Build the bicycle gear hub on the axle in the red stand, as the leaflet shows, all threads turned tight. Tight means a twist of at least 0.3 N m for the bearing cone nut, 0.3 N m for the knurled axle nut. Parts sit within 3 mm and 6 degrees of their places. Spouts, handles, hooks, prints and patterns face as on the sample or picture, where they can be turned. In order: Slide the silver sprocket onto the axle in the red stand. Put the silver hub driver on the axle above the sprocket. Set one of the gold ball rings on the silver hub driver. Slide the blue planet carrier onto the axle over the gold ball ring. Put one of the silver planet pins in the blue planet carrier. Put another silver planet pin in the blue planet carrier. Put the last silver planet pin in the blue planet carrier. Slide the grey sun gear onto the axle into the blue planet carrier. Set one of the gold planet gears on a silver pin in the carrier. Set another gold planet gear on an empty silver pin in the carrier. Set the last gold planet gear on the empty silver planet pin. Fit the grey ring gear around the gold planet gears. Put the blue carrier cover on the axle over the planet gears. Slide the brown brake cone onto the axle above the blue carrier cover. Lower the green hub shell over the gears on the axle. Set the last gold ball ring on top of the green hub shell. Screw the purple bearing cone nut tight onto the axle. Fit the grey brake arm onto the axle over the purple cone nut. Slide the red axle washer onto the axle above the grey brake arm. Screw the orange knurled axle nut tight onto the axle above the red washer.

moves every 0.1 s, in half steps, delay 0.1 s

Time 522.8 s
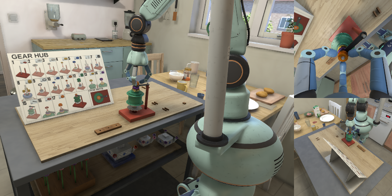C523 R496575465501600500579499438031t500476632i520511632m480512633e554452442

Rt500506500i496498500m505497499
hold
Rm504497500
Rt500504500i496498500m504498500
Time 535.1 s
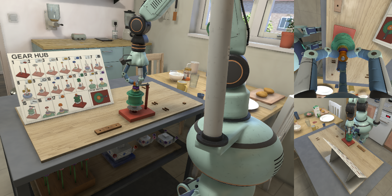C523 R496576465500600500476500597021t500481633i516509633m484509633e554452442

R500500500500608500500
R500500500500610500500
R500500500500608500500
R500500500500610500500
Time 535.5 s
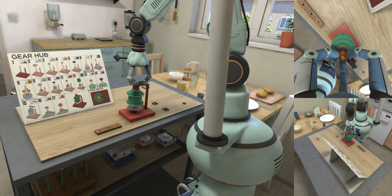C523 R496576465500600500554500584021t500481633i516509633m484509633e554452442

R500500500500608500500
R500500500499608502500
R500500500499602502500
R500500500498562499500
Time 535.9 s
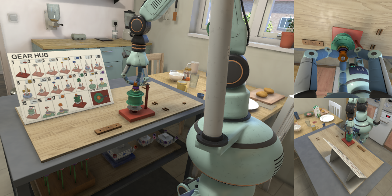C523 R496576465500600500599500517021t500481633i516509633m484509633e554452442

R500500500498522499500
R500500500500504500500t500507496i488493491m511493491
Rt500505498i490494493m509494493
hold
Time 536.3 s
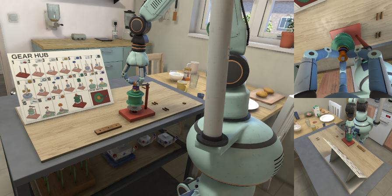C523 R496576465500600500599500489021t500481633i516509633m484509633e554452442

Rt500504498i492495495m507496495
Rt500502499i497498498m503498498
Rt500499500i501501500m499501500
Rt500497500i503502500m497502500
Rt500495500i505503500m496503500
Ri504502500m496502500
Rt500498500
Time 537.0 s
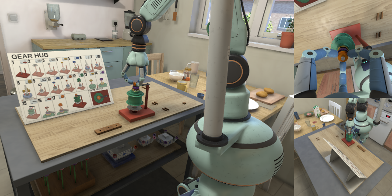C523 R496576465500600500599500489028t500477633i519511633m481511633e554452442

hold
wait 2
R500500500500454500500
R500500500501408498500
R500500500501394498500
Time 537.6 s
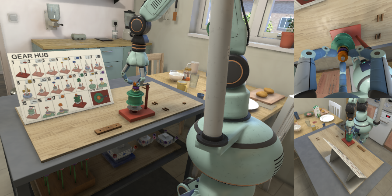C523 R496576465500600499600500502032t500476633i521512633m479511633e554452442

R500500500500392500500
R500500500500392500500
R500500500502392501500
R500500500502392501500
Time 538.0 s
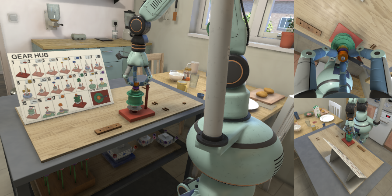C523 R496576465501600500567500574032t500476633i521512633m479511633e553452442

R500500500500392500500
R500500500501392498500
R500500500501390498500
R500500500500392500500
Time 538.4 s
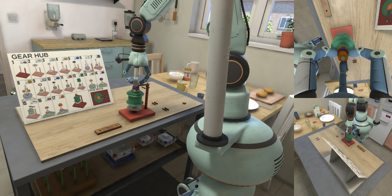C523 R496576465500600500492500600032t500476633i521512633m479511633e554452442

R500500500500392500500
R500500500501392498500
R500500500501390498500
R500500500500390500500
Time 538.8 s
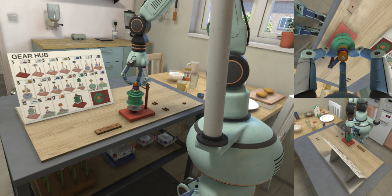C523 R496576465500600500422500563032t500476633i521512633m479511633e554452442

R500500500500392500500
R500500500501392498500
R500500500501392498500
R500500500500390500500
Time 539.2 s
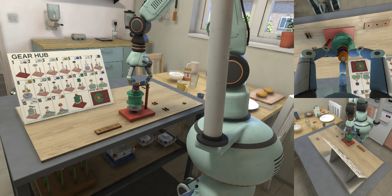C523 R496576465500600500401500486032t500476633i521512633m479511633e554452442

R500500500500390500500
R500500500500390500500
R500500500501390498500
R500500500503392500500
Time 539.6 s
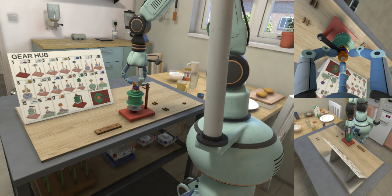C523 R496576465500600500443500418032t500476633i521512633m479511633e554452442

R500500500502392501500
R500500500500392500500
R500500500501392498500
R500500500501392498500
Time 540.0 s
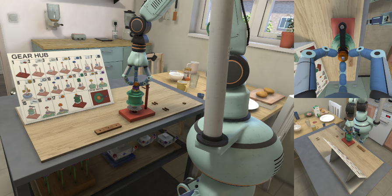C523 R496576465500600500521500402032t500476633i521512633m479511633e554452442

R500500500500398500500
R500500500500438500500
R500500500500478500500
hold
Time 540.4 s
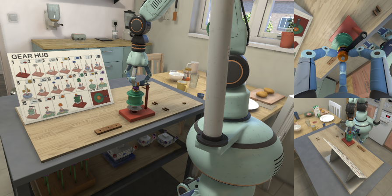C523 R496576465500600500578500437032t500476633i521512633m479511633e554452442

Rt500506500i495497500m505498500
hold
Rt500506500m505498500
Rt500504500i495497499m505497500
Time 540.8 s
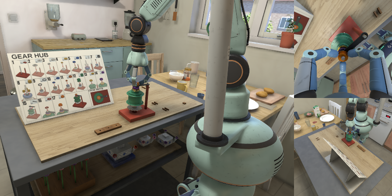C523 R496576465500600500578500438025t500480633i518510633m482510633e554452442

Rt500499500i499499499m505497500
Rt500501498i496498497m502498498
Rt500505496i492495494m507496494
Rt500507495i489494493m509495493
hold
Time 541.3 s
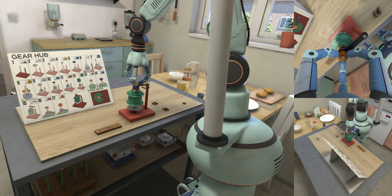C523 R496576465500600500578500438021t500481633i516509633m484509633e554452442

hold
R500500500500544500500
R500500500500590500500m510495493
R500500500500608500500t500508495i488493492
R502500501499606502500t500509495i487492491m512494491
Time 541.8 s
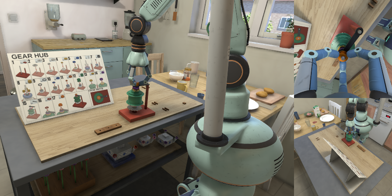C523 R496576465500600500554500416021t500481633i517509633m484509633e554452442

R502500501499610502500t500509494i486492490m513493490
R500500500500608500500
R501500498500608500500
R501500498499610502500
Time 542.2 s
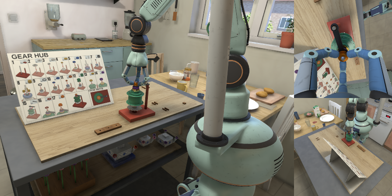C523 R496576465500600500476501403021t500481633i517509633m484509633e554452442

R501500498499610502500
R501500498499610502500
R501500498499606502500
R501500498499606502500
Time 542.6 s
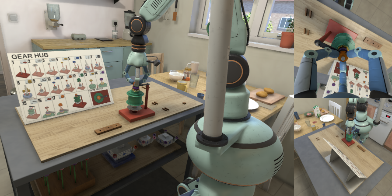C523 R496576465500600500412500452021t500481633i516510633m484509633e554452442

R501500498497610500500
R501500498497608500500
R500500497500610500500
R500500497500610500500
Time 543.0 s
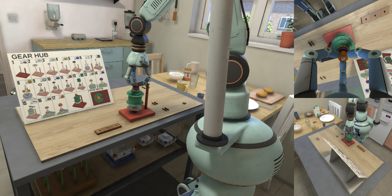C523 R496576465500600500404500530021t500481632i517510633m484509633e554452442

R500500497500608500500
R500500497500608500500
R498500499499608502500
R498500499499608502500
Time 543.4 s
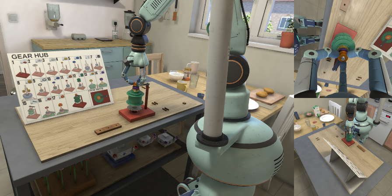C523 R496576465501600500457500590021t500481632i517510633m484509633e553452442

R498500499500606500500
R498500499500606500500
R498500499500608500500
R498500499499610502500
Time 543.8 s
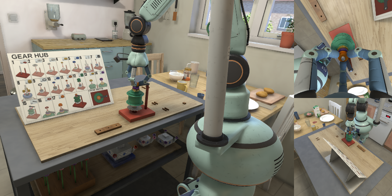C523 R496576465500600500536500593021t500481632i517510633m484509633e553452442

R498500499499610502500
R500500500500606500500
R500500500500608500500
R500500500500600500500
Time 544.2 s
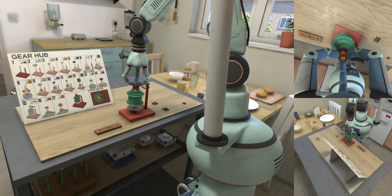C523 R496576465500600500593500538021t500481633i517509633m485509633e554452442

R500500500500564500500
hold
hold
hold
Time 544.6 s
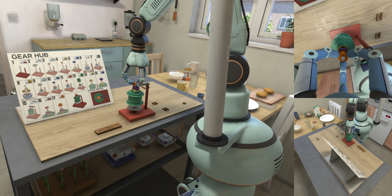C523 R496576465500600501600500490021t500481633i517509633m485509633e553452442

Rt500505498i493495496m507496496
Rt500500501i499500500m501500500
Rt500498500i502501500m498501500
Rt500495500i504502500m496502500
Ri504502500m496503500
Ri503502500m496502500
hold
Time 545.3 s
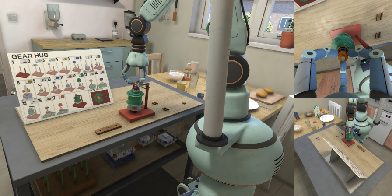C523 R496576465500600500600500490028t500477633i520511633m482511633e553452442

hold
hold
hold
R500500500500458500500
R500500500500414500500i499500499
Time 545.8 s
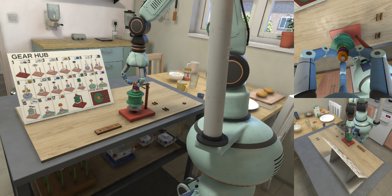C523 R496576465500600500600500494032t500476633i521512633m479512633e553452442

R500500500500396500500
R499500502500396500500t500501500
R499500502502396501500
R500500500502394501500
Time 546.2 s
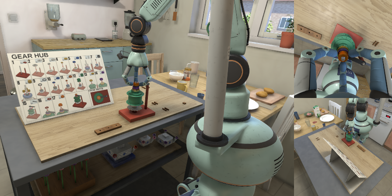C523 R496576465500600500576500565031t500476633i520512633m479512633e553452442

R500498500500396500500
R500500500501396498500
R500500500503396500500
R500500500500396500500
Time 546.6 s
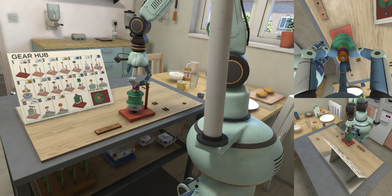C523 R496576465500600500507500600031t500477633i520512633m479512633e554452442

R500500500500396500500
R500500500500398500500
R500500500503398500500
R499500502503396500500
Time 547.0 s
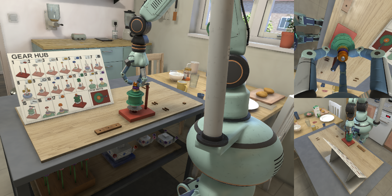C523 R496576465500600500435500576031t500477633i520512633m479512633e554452442

R500500500501396498500
R500500500500394500500
R500500500500396500500
R502500501501396498500
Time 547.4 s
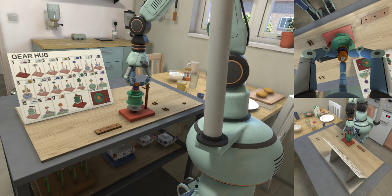C523 R496576465499600500400499508031t500477633i520512633m479512633e554452442

R500500500503394500500
R500500500502404501500
R500498500500438500500
hold
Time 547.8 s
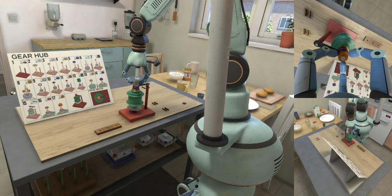C523 R496576465499600500420499440031t500477633i520512633m479512633e554452442

hold
Rt500505500i496498500m505497500
hold
Ri496498500
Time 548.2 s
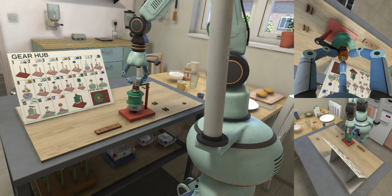C523 R496576465500600500423500437027t500479633i519511633m481511633e554452442

Rt500504500i496497500m505497500
Rt500499500i500499500m505497500
Rt500501498i496498498m504498497
R500502500t500507494i488493491m511494491
Rt500513491i481490486m517490485
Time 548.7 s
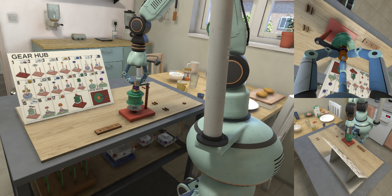C523 R496576465500600500423500437020t500481632i517509633m485508633e554452442

Rt500510494i486492489m514492489
Ri486492490
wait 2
R500498500500534500500
R500500500500570500500
R500500500500584500500
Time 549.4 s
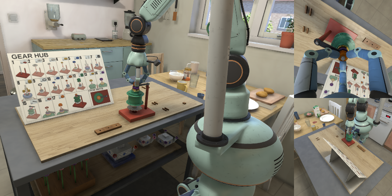C523 R496576465500600500417500445018t500482632i516509632m486508632e553452443

R500500500499586502500
R498500499499586502500
R498500499499580502500t500511493i482493488m513490488
R500500497500550500500t500513492i480493486m515488487
